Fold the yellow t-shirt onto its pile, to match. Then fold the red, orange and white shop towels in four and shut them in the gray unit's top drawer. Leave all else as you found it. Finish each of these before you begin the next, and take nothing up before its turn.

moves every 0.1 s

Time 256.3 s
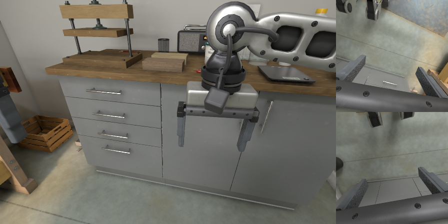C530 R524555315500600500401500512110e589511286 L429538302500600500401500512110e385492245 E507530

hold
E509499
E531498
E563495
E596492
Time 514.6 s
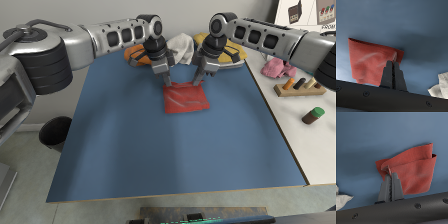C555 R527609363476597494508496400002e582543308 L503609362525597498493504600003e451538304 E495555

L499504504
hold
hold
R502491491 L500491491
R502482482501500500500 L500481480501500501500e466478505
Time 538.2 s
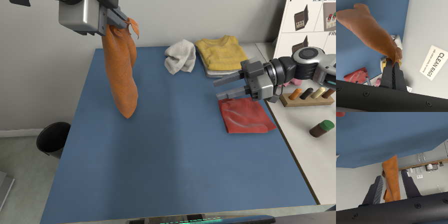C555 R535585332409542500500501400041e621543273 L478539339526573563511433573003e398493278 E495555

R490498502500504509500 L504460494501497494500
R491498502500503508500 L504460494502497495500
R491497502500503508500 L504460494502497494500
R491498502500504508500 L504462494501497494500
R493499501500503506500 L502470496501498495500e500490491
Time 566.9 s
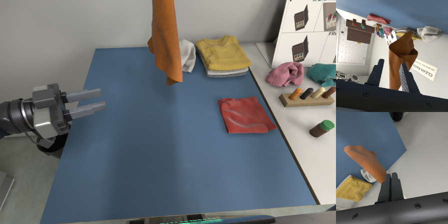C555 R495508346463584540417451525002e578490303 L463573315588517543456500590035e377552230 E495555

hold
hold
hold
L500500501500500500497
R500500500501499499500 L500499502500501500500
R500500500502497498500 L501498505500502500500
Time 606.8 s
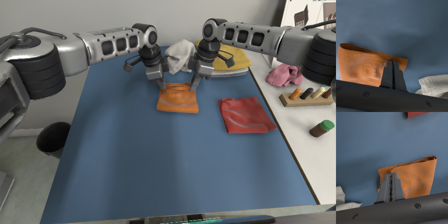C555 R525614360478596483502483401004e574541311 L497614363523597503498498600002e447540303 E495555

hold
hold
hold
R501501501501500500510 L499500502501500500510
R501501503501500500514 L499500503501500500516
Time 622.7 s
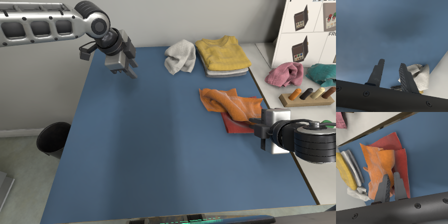C555 R570611320496574567505567426010e628532259 L473593361526592528501470596033e411524296 E495555

hold
R498488510495500500500
R496476519490500500500
R494469522488500499500
R494469521489500499500
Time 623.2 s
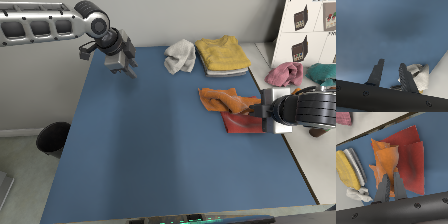C555 R568601328496583556506556418010e628529261 L473593361526592528501470596033e411524296 E495555

R492470521489500499500e494489522
R491471522488500499500
R490471523488500499500
R490471522489500500500
R490471522489500500500
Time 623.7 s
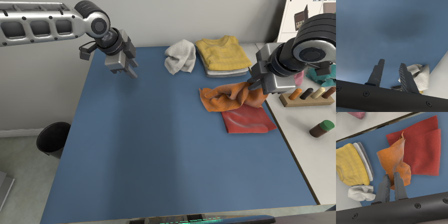C555 R564585340497592538507538408010e623523275 L473593361525592528501470596033e411524296 E495555

R490471521489500500500
R488472515491500499500
R486474508493500499500
R486475505494500500500e485485517
R487475505494500500500
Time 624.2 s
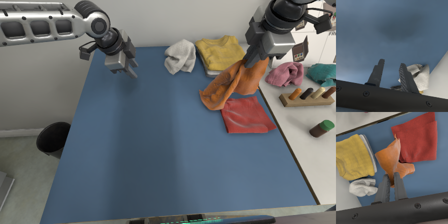C555 R557571346498597524507524403010e615516287 L473593361525592528501470596033e411524296 E495555

R487475505494501499500
R485476504494501500500
R483483501496500500500
R481490498498499501500
R481494496499500502500
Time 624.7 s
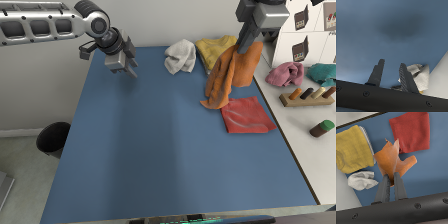C555 R548561346498599516507517402010e607511294 L473593361526592528501470596033e411524296 E495555

R480494495499500502500
R479495495498500502500
R480495496498499502500
R480495496
R481494496499500502500
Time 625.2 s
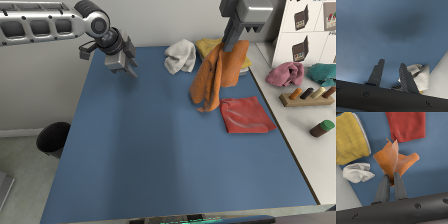C555 R537558344495599514507514401010e602510298 L473593361525592528501470596033e411524296 E495555

R488496497
hold
hold
hold
R500500500
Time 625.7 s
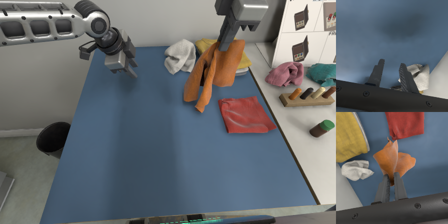C555 R535558344493599513507514401010e600510299 L473593361526592528501470596033e411524296 E495555

hold
hold
hold
hold
hold
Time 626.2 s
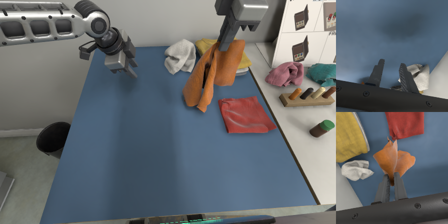C555 R535558344493599513507514401010e600510299 L473593361526592528501470596033e411524296 E495555

hold
hold
hold
hold
hold
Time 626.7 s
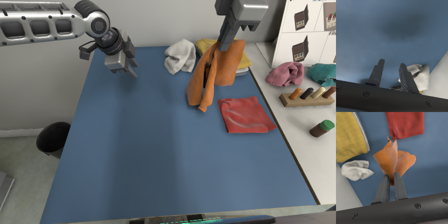C555 R535558344494599513507514401010e600510299 L473593361526592528501470596033e411524296 E495555

hold
hold
hold
hold
hold
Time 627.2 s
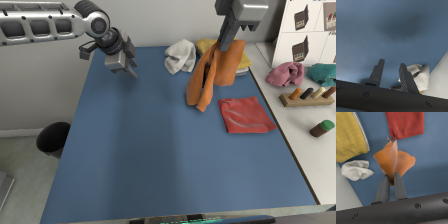C555 R535558344494599513507514401010e600510299 L473593361526592528501470596033e411524296 E495555

hold
hold
hold
hold
hold
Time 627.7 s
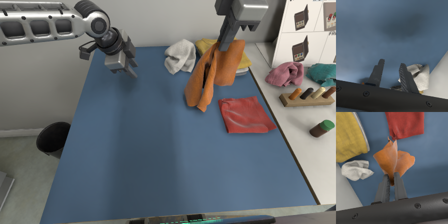C555 R535558344494599513507514401010e600510299 L473593361526592528501470596033e411524296 E495555

hold
hold
hold
hold
hold
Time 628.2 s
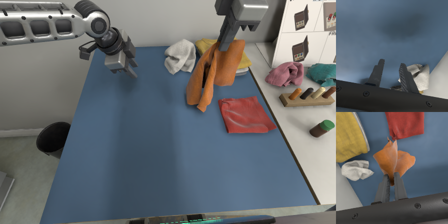C555 R535558344493599513507514401010e600510299 L473593361526592528501470596033e411524296 E495555

hold
hold
hold
hold
hold
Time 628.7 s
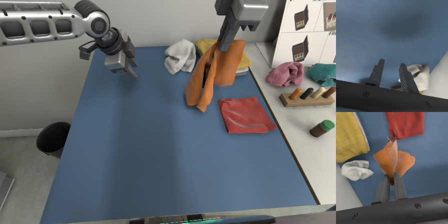C555 R535558344493599513507514401010e600510299 L473593361526592528501470596033e411524296 E495555

hold
hold
hold
hold
R499499500 L500499499500500499500
R499497500501500500500 L499499499500500498500
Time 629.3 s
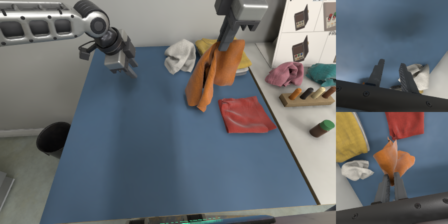C555 R535558344493599514507514401010e600509299 L473593361526592528501470596033e410524296 E495555

R497493499502499501500 L499498497500500496500
R496490499503499502500e502494497 L498496495499500494500
R494488498503499502500e501491497 L498494493499500492500
R493485498504499502500e500493498 L498494491499500491500
R492482498505499503500e501496498 L497494489499500489500
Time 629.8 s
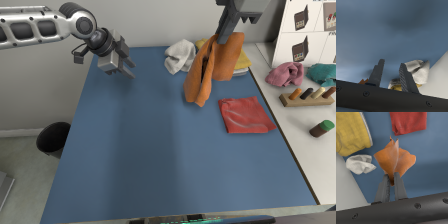C555 R532551343490598520508520402010e601507298 L473590358538588527497472596033e404525292 E495555

R491480498506499504500e503494496 L497492488498500488500
R489478497506498504500 L496491487498500486500
R488476496507498504500 L496491485498500484500
R487474496508498505500 L496490484498500483500
R488472497508498505500 L496489484498500483500
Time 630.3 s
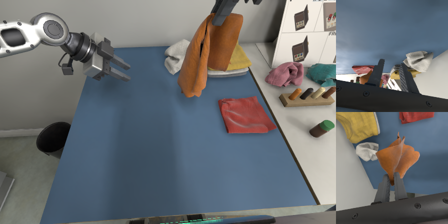C555 R526539341481593532509534406010e601503296 L470585350561575524490477597033e393531283 E495555

R488471497508498505500 L496488484498500482500
R487471497508498505500 L496489483498500482503
R486471497508498506500 L495489482498500482500
R486471496508497506500e499489496 L495488483498500482500e487512477
R487471496509497505500 L496488483497500482500e489511479
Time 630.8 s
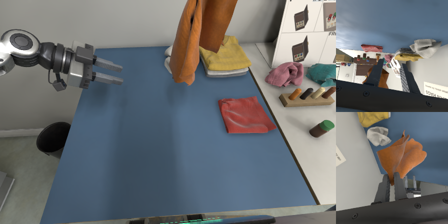C555 R519523339471585544509548413010e601499294 L468579341582552522483485597036e385538270 E495555

R487472496508498505500 L496489483497500482500e491512480
R487474497508498505500 L496490484498500483500
R488475498507499505500 L496490486499500484500
R490477497507499504500 L497491487498500485500e497517482
R491479498506498504500 L497491488498500486500e499519483
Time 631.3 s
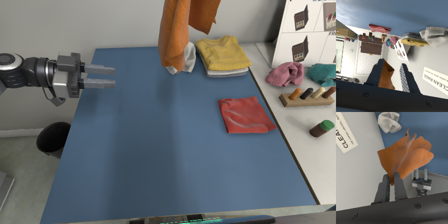C555 R513510338463576554507560420010e600494293 L466574333594527521480494598036e381545260 E495555

R491481498506498503500 L497493489499500488500e499517484
R492484498505499503500 L497494490499500490500e500514487
R494487498504499502500 L498495492499500492500e500511488
R496489499503499502500 L499495494499500493500e501509492
R497493500 L500497495499500495500e501507494
